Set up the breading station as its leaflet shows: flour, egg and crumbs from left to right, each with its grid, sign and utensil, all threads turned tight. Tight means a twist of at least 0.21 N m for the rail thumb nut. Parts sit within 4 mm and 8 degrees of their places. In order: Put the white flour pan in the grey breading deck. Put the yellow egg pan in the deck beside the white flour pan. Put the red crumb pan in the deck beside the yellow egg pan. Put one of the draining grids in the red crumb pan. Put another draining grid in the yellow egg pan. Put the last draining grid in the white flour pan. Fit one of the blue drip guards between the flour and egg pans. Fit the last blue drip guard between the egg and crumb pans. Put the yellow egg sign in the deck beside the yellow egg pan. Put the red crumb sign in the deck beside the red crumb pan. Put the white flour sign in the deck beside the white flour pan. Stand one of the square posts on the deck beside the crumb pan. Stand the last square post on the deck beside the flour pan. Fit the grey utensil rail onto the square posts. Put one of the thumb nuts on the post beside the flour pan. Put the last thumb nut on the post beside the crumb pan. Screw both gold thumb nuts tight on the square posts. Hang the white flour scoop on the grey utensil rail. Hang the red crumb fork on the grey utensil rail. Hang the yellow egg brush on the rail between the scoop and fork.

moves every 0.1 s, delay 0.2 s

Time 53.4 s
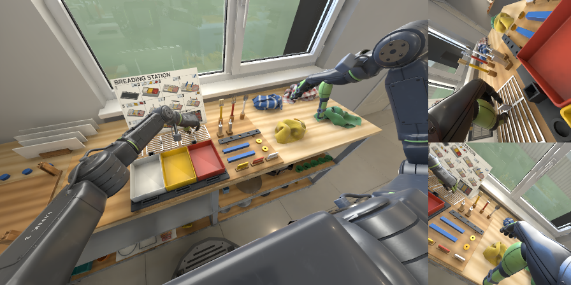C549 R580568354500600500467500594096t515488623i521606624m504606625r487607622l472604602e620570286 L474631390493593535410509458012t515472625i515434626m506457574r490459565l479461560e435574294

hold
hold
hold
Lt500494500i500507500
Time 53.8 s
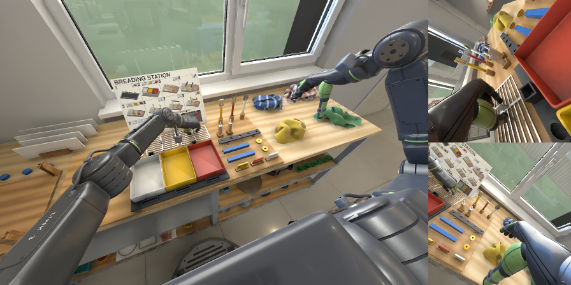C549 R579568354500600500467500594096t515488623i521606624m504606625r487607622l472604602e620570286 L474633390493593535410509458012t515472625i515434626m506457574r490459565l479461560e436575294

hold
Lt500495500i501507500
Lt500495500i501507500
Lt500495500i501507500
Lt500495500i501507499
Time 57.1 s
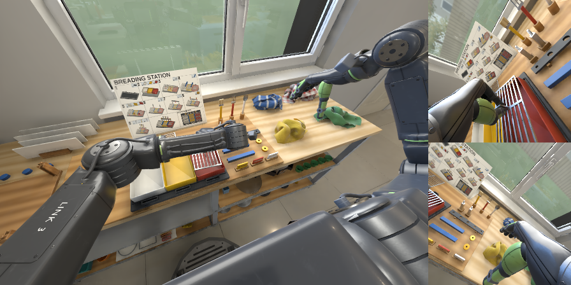C549 R579568354500600500467500594096t515488623i521606624m504606625r487607622l472604602e619570286 L492615345464593500537514408000t514460624i517449626m506455563r490458557l478458551e445566297

L500501498500499500500
hold
hold
hold
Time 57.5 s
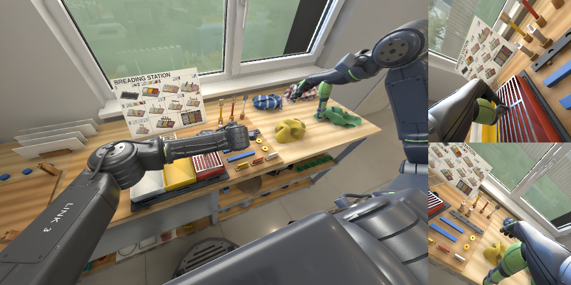C549 R579568354500600500467500594096t515488623i521606624m504606625r487607622l472604602e619570286 L492616345464593498541513410000t514460624i517449626m506455563r490457556l478458551e447567297

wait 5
L499499499500499500500
L499500499501498500500
L500501499501497500500
L499501499502497500500
L499501499502497501500
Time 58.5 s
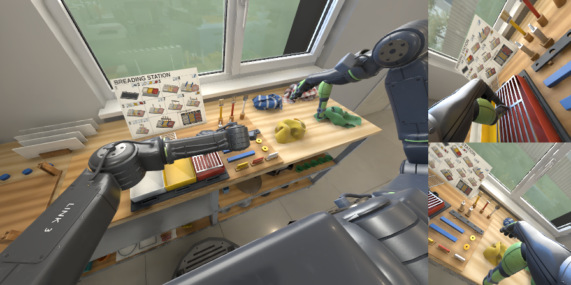C549 R579568354500600500467500594096t515488623i521606624m504606625r487607622l472604602e619570286 L492617345464593497543514411000t514460624i517449626m506455563r490457556l478458551e447568297

L499501499501497501500t509463479
L500502499501498500500
L500503499
L499504499
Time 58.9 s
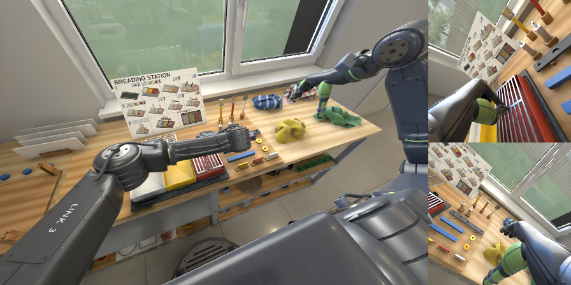C549 R579568354500600500467500594096t515488623i521606624m504606625r487607622l472604602e619570286 L492618345464593497547516413000t515460624i517449626m506455563r490457556l478458551e449569296

L499504499
L499504499
L500504499
L500504499
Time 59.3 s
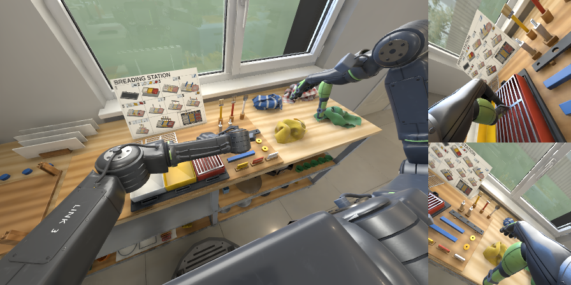C549 R579568354500600500467500594096t515488623i521606624m504606625r487607622l472604602e619570286 L492620345464593498547516413000t515461624i517449626m506455563r490457556l478458551e449570296

L499504498
L499504498
L499504499
L500504499
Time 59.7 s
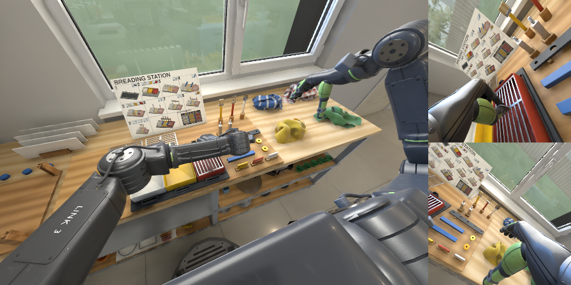C549 R579568354500600500467500594096t515488623i521606624m504606625r487607622l472604602e619570286 L492622345464593498547516413000t515461624i517449626m506455563r490457556l478458551e449571296

L500504499
L499504499
L499504499e502509497
L499504499e503510497
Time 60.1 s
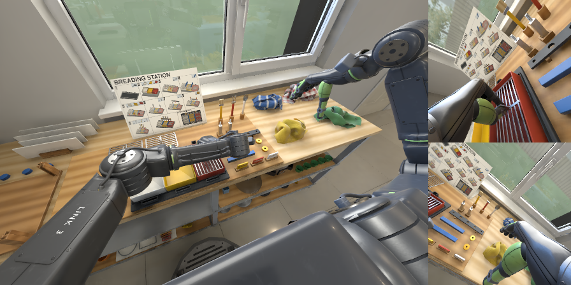C549 R579568354500600500467500594096t515488623i521606624m504606625r487607622l472604602e619570286 L492625345464593498547516413000t515461624i517449626m506455563r490457556l478458551e450573295

L499504498
L499504499
L499505499
L500504498
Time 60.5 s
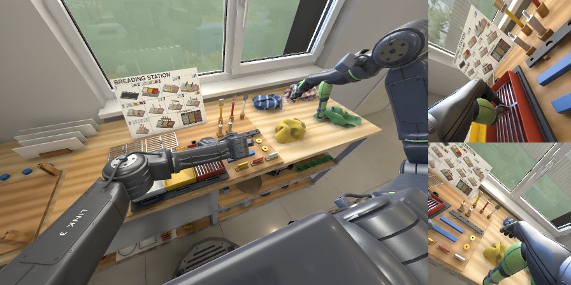C549 R579568354500600500467500594096t515488623i521606624m504606625r487607622l472604602e619570286 L492627345464593498547516413000t515461624i517449626m506455563r490457556l478458551e450576294

L500501498
hold
L500499499
hold
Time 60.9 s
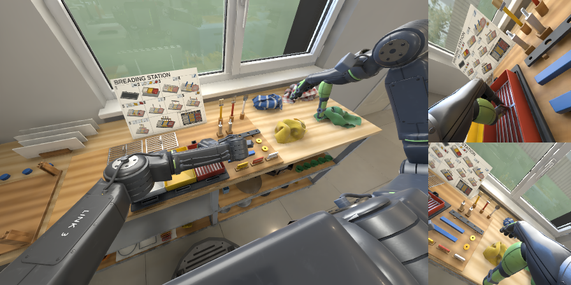C549 R579568354500600500467500594096t515488623i521606624m504606625r487607622l472604602e619570287 L492629346464593498547516413000t515460624i517449626m506455563r490457556l478458551e450576294

hold
L499499498
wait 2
Lt505478491i504522490
Lt500498499i500502499
Lt500502500i500498500
Lt500504500i499497500
Lt501508500i499490500m500500502r500501502l500501501
Lt501512500i499486499m500501505r500502504l501501504
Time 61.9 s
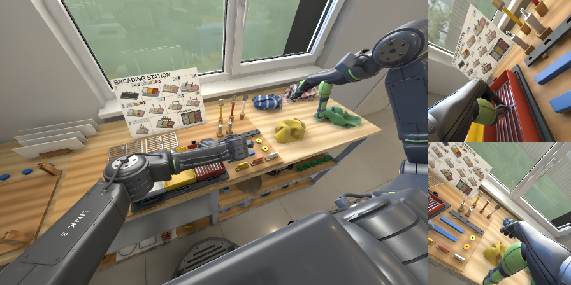C549 R579568354500600500467500594096t515488623i521606624m504606625r487607622l472604602e619570286 L492629345464593498547516413000t514462624i516447626m506455563r490457556l478458551e450576294

Lt500507500i499490499m500501503r500501503l501502506
Lt500502500i499496500m500501506r500501506l500500504
Lm500500504l500500503
Lm500499504r500500504
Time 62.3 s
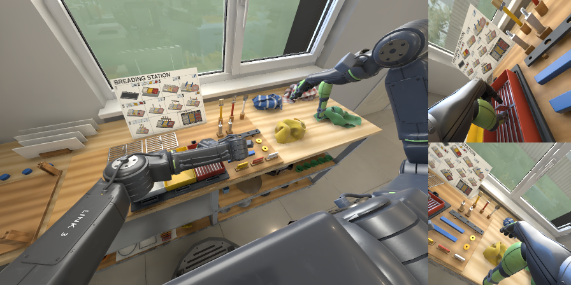C549 R579568354500600500467500594096t515488623i521606624m504606625r487607622l472604602e619570286 L492629345464593498547516413012t515473624i515434625m507456567r490459559l478460554e450576294

Li500501500m500499503r500500502l500500502
Lr500500502
Lm500500502l501500501
hold
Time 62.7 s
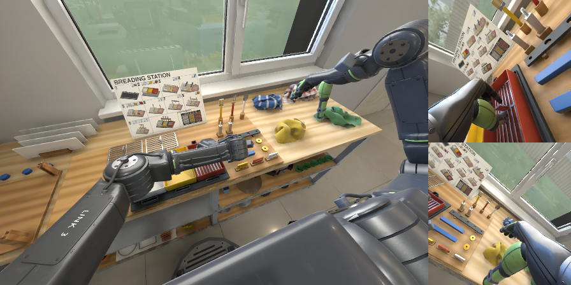C549 R579568354500600500467500594096t515488623i521606624m504606625r487607622l472604602e619570286 L492629345464593498547516413012t515472624i515434626m507456572r490459565l478460558e450576294

L500492499m499500501l501501501
L500478499500501500500
L495469500500506500500m500500501
L486467504499516500500
L477470509499523500500
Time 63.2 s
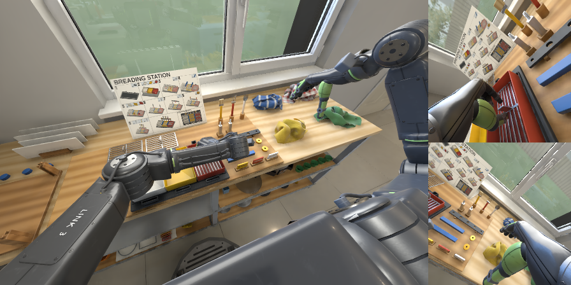C549 R579568354500600500467500594096t515488623i521606624m504606625r487607622l472604602e619570286 L492625345464593498546516413012t515472624i515434626m506456574r490459566l479461559e450575295

L469477513499525501500
L464485514499525501500e445482492
L461490516499526500500e445485487
L460493517499527500500e447489482
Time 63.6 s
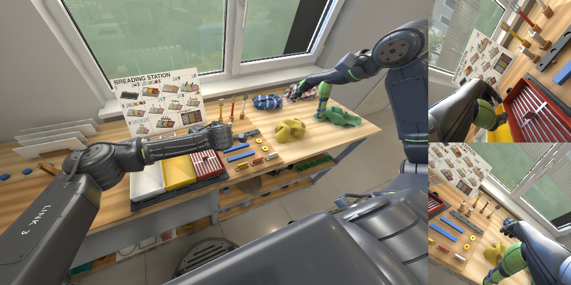C549 R579568354500600500467500594096t515488623i521606624m504606625r487607622l472604602e619570287 L483613350464593508518515403012t515472624i515434626m507456574r490459566l479461559e432567296

L461496517499526500500e452491479
L460498517499526500500e455491476
L460500517498526500500
L460502517498526500500
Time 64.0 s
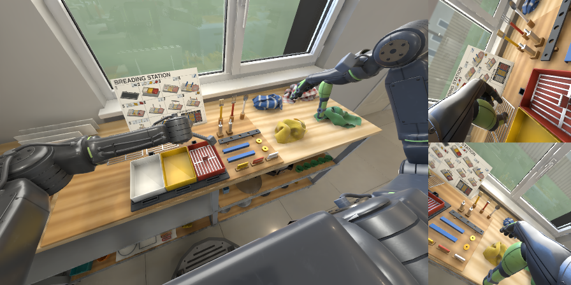C549 R580568354500600500467500594096t515488623i521606624m504606625r487607622l472604602e620570286 L467610358468593519479513403012t515472624i515434626m507456574r490459566l479461559e409561288

L460504517499527500500
L463506516499525500500e484491487
L468508514499521499500e493491495
L472508513499519499500
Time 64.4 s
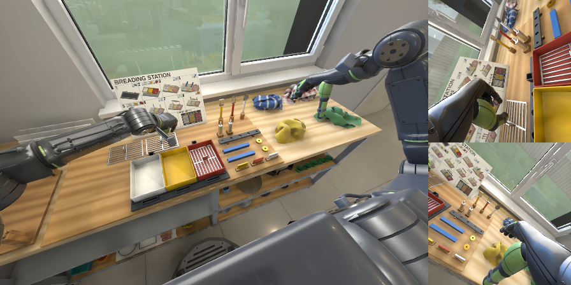C549 R580568354500600500467500594096t515488623i521606624m504606625r487607622l472604602e620570286 L450611367476593528443510419012t515472624i515434626m507456574r490459566l479461559e394558279

L475511511500519500500
L478517509500520500500
L483521506500519500500
L491519502500515500500
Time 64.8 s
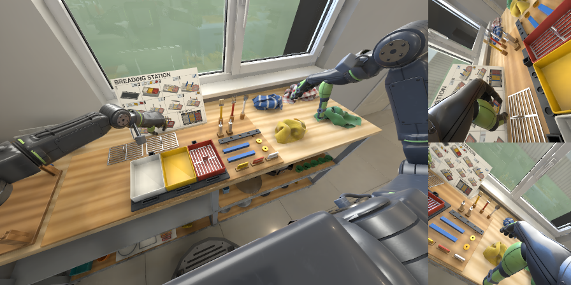C549 R580568354500600500467500594096t515488623i521606624m504606625r487607622l472604602e620570286 L438615373485594532422509439012t515472624i515434626m507456574r490459566l479461559e393559277

L496513500500510500500
L499505499500505500500
hold
hold
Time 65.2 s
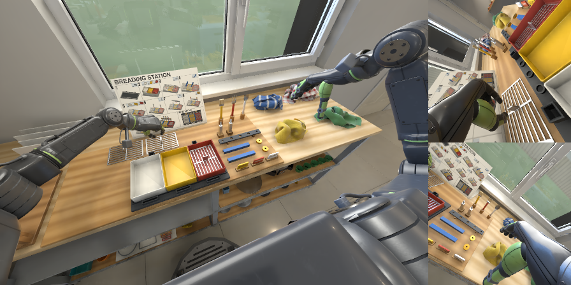C549 R580568354500600500467500594096t515488623i521606624m504606625r487607622l472604602e620570286 L433624375493594534410508457012t515472624i515434626m507456574r490459566l479461559e397568279

hold
hold
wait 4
L500506499
L501513500501499500500
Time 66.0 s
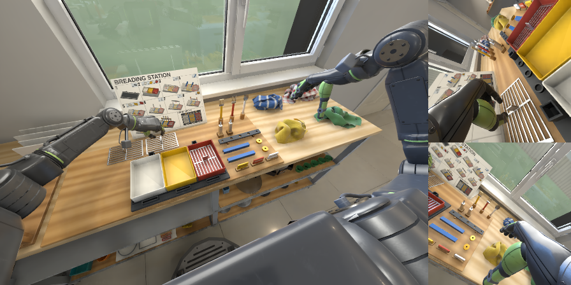C549 R580568354500600500467500594096t515488623i521606624m504606625r487607622l472604602e620570286 L433624375493594534409508458012t515472624i515434626m507456574r490459566l479461559e397569279

L501516500
L500514499
L500511499
L500508499
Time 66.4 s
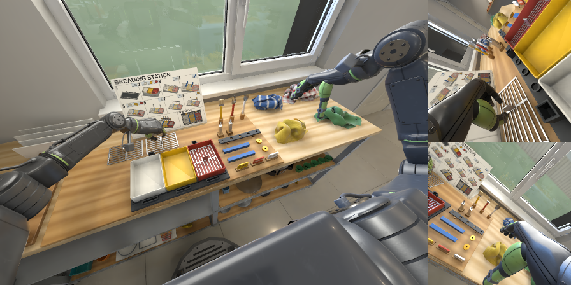C549 R580568354500600500467500594096t515488623i521606624m504606625r487607622l472604602e620570286 L434629376493594534410508458012t515472624i515434626m507456574r490459566l479461559e398571279

L499505499
L499503498
hold
hold
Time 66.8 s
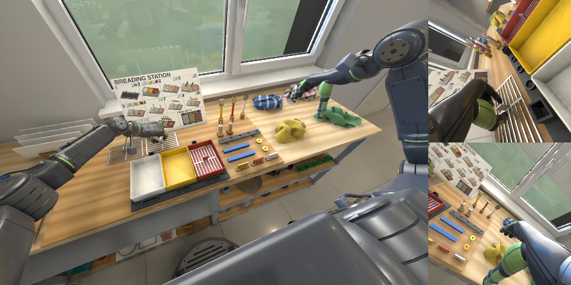C549 R580568354500600500467500594096t515488623i521606624m504606625r487607622l472604602e620570286 L434633376492594534410508458012t515472624i515434626m507456574r490459566l479461559e400574279

hold
Lt500495500i501505500
hold
Li501506500
Lt500496500i500505500
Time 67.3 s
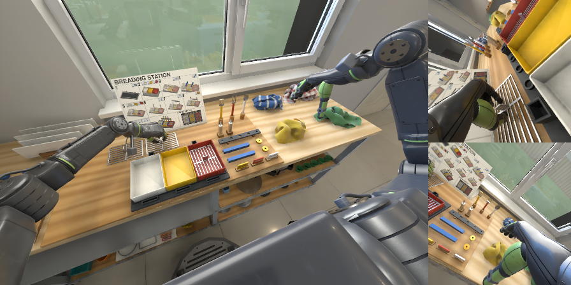C549 R580568354500600500467500594096t515488623i521606624m504606625r487607622l472604602e620570286 L434634376492594534410508458008t515469624i516437626m507456574r490459566l479461559e400574279

Lt500496500i500505500
Lt500496500i501506500
Lt500496500i501506500
Lt500496500i500502500
